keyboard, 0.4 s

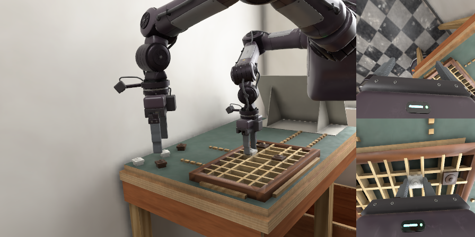R 241 389 1121, 1 100 0, 67 0 74, 37. L -61 225 763, 0 100 0, 8 0 100, 110. Base. Camera 462, -2 22 98, 100 8 0

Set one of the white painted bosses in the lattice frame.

R> f7 x10
